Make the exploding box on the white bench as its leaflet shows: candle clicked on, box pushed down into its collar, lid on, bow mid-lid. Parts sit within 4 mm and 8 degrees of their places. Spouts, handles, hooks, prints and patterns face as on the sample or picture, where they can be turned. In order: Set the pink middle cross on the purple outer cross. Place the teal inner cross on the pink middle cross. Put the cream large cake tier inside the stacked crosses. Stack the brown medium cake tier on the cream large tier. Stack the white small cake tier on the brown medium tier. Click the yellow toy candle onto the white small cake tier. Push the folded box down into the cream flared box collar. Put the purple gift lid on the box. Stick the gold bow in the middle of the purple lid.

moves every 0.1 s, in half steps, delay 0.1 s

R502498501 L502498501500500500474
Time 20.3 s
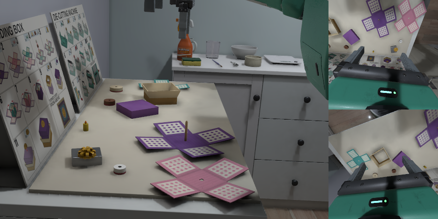C517 R517537558501600500487500401110e552494644 L496513474500600499487499401110e539473392

L506504496500502500500
L511510489500504500500
L517524477500508500500
L526540465500514500500
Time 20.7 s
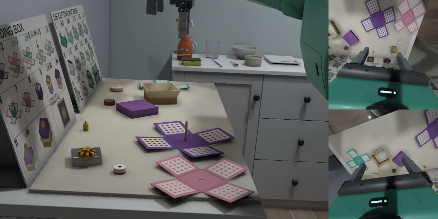C517 R517537558501600500487500401110e552494643 L497515472500600499485499401084e540474391

L535556453500520500500
L541564443500522500500
L544568440500524500500e543548444
L546570441500524500500e549548444
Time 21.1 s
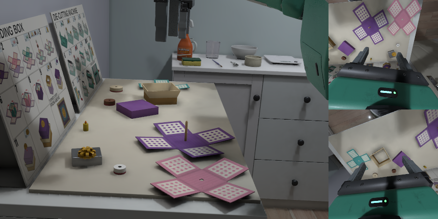C517 R517537558501600500487500401110e552494644 L505529461500600499470500405084e546483380

L546568442500524500500e552550447
L544568442500524500500e555550450
L542570441500524500500
L544570440500524500500
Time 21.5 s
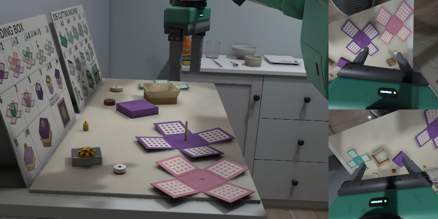C517 R517537558501600500487500401110e552494644 L514545447500600500453500412084e558494368

L544568442500524500500
L544566442500524500500
L544568442500524500500
L544570442499524502500
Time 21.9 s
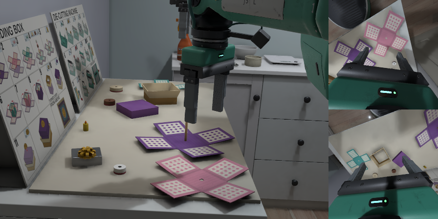C517 R517537558501600500487500401110e552494644 L523561434500600500437500422084e574506358

L540564447499522502500
L538556452500518500500
L529540464498514499500
L519526479498510499500
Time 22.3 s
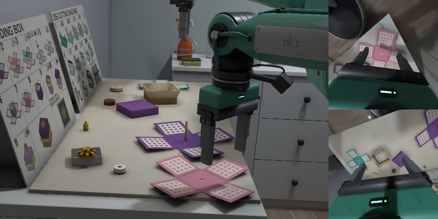C517 R517537558501600500487500401110e552494644 L531575422500600501426500433084e593514353

L508512490
L503502497500502500500
hold
hold
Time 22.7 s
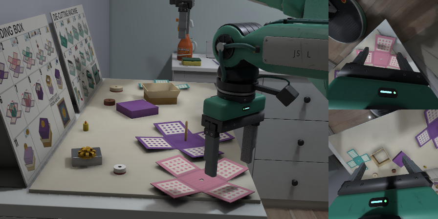C517 R517537558501600500487500401110e552494644 L533577420500600500423500436084e597515352

hold
hold
L503496503
hold
L504496501
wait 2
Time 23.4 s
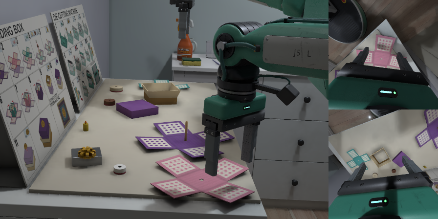C517 R517537558501600500487500401110e552494643 L533577420500600500423500436084e597515352

hold
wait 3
L501508503
L499520502
L497534501
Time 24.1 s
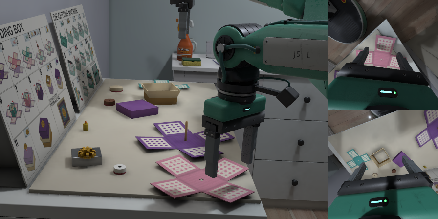C517 R517537558501600500487500401110e552494643 L533579420500600500423500436084e597515353

L498546499499498502500
L500540500
L502526501
L501514503
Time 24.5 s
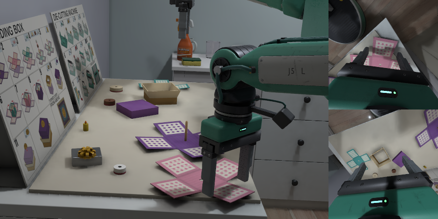C517 R517537558501600500487500401110e552494643 L532587420500600500424500435084e595515353

L501508503
hold
hold
L502498501500500500480
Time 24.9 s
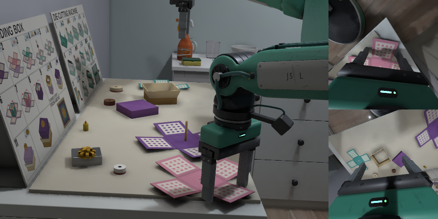C517 R517537558501600500487500401110e552494643 L532589420500600500424500435084e594515353

hold
hold
hold
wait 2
L503488503
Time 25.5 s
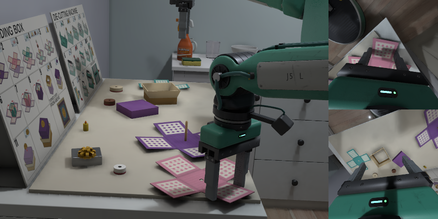C517 R517537558501600500487500401110e552494644 L532589420500600500424500435065e595515353

L503474503
L502454501
L500440504500502500500
L496434526500506500500
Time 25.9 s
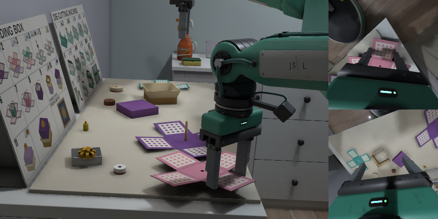C517 R517537558501600500487500401110e552494643 L532582420500600500424500435065e596515353

L492438555500510500500
L488460577498512499500
L485482590498514499500e391460529
L483494594500518500500
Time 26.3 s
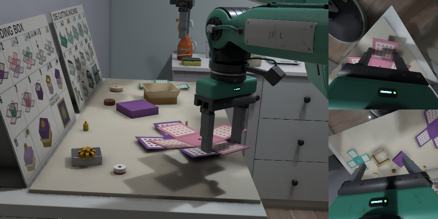C517 R517537558501600500487500401110e552494644 L530572433500600500419500442065e585512355

R504498501 L483496594500518500500
L487500596502516501500
L486500593502516501500
L486498582500514500500
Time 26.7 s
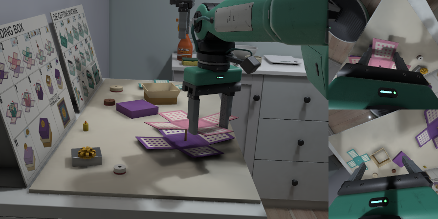C517 R517537558501600500487500401110e552494643 L526572454500600499412499453065e559503365

L488498570500512500500e425482557
L494498549502508501500e453486540
L498500527502506501500e476490525
L500498511e489498511
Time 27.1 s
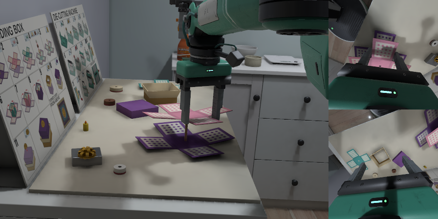C517 R517537558501600500487500401110e552494643 L523572467500600499408500460065e543499377

hold
L502498501
L502500501
hold
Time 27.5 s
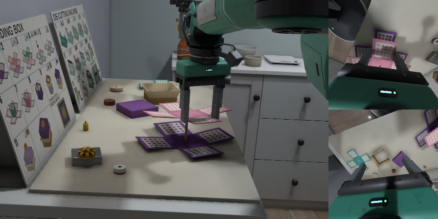C517 R517537558501600500487500401110e552494643 L523572468500600500408500461065e542499379

hold
L503498499
L501500498
hold
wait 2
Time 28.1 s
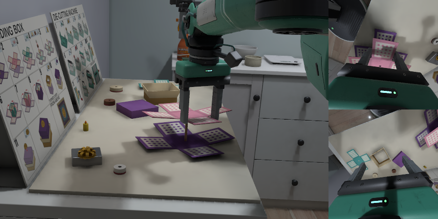C517 R517537558501600500487500401110e552494643 L523572468500600500408500461065e542499378

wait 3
L502506501
L502516501
L504518501
L504518501
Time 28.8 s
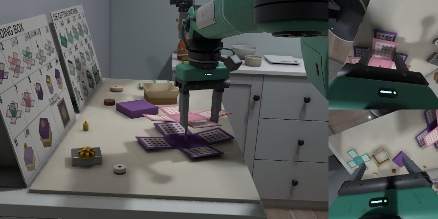C517 R517537558501600500487500401110e552494643 L523574468500600500408500461065e542500378

L502522501
L502528501
L502536501
L503542499
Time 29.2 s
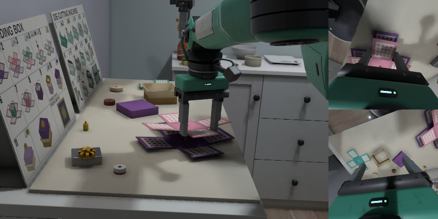C517 R517537558501600500487500401110e552494643 L523580468500600500408500461065e541503379

L502534501
L502522501500500500500e493508506
L502514501e494500504
L502506501
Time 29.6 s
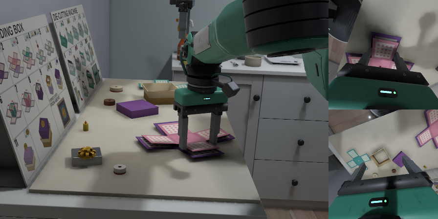C517 R517537558501600500487500401110e552495643 L523587468500600500408500461065e539506380

L502502501
hold
hold
L502498501500500500512
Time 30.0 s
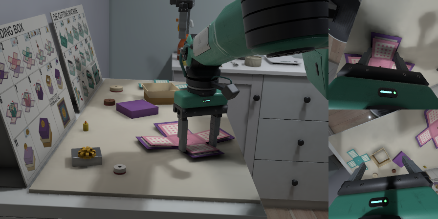C517 R517537558501600500487500401110e552494643 L523588468500600500408500461065e539506380

hold
hold
hold
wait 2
R503506510500498500463 L502488501
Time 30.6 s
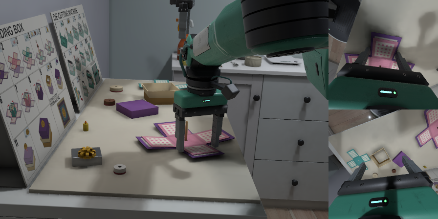C517 R517537558501600500487500401110e552494643 L523588468500600500408500461077e539506380

R503514520 L502474501
R504526536500496500500 L502454501
R503538553499492502500 L497438501500498500500
R504548568499490502500 L473434503500492500500
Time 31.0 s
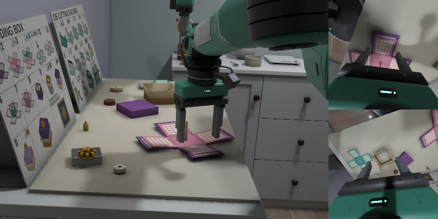C517 R517543566501600500491500400073e557499649 L523579468500600500408500460077e541503379

R505556577500490500500 L444442506500486500500e491472514
R502560580500490500500 L420462508500480500500e481476523
R502560578500490500500 L408482506500478500500
R503558576500490500500 L404492504498476499500
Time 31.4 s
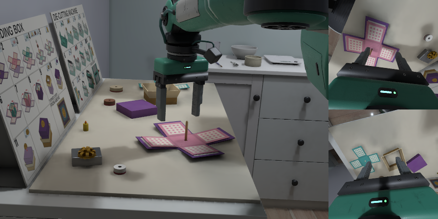C517 R517555581501600500498500400073e567505658 L509571469500600500413500450077e539498381

R504558579502488501500e560522538 L402494505499476502500
R504558579501488503500 L403496508499478502500e466494538
R503554576499490502500 L405496507499476502500
R503550570500492500500 L404494506499476502500
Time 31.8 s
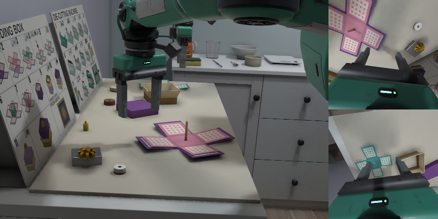C517 R518570601500600499507499400073e584512668 L484569471501600500426500433077e530497391

R504544557502492501500 L406496505499476502500
R500530539502494501500 L415496504501480503500e467502547
R502516522 L428498503501484503500
R503504510 L451496500499488502500
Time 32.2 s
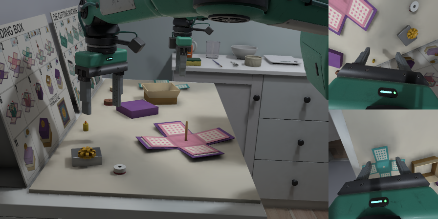C517 R518577610500600500512500401073e589515670 L467569473500600500436500423077e525498399

L474498501500492500500
R503498499 L489498500
hold
L501498496499500502500
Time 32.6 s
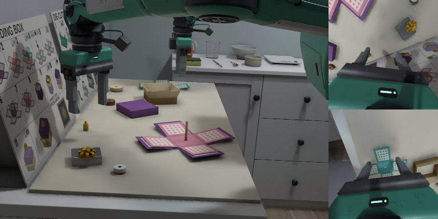C517 R518578611500600500511500401073e590515670 L461568473501600500440500420077e522499403

hold
L503498499
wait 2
R503496497
hold
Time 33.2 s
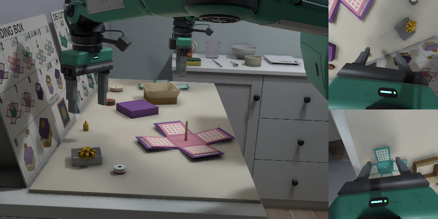C517 R518578611500600500511500401073e590515670 L461568473500600500440500420077e522499403

hold
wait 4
R500508500
R500520500
R500536500500498500500
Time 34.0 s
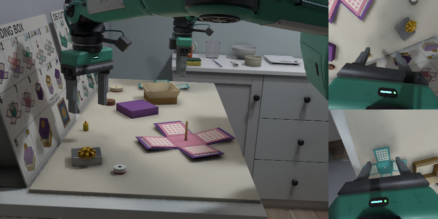C517 R518578611500600500511500401073e590515670 L461568473500600500440500420077e522499403

R499546502
R499540502499500502500
R500526500
R501514498
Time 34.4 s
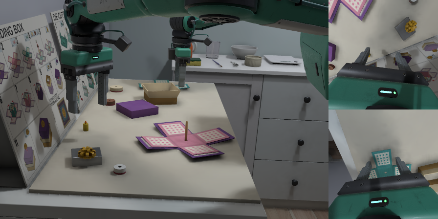C517 R518588611500600500512500401073e590518670 L461568473500600500440500420077e522499403

R503508499
hold
hold
R501498498500500500480
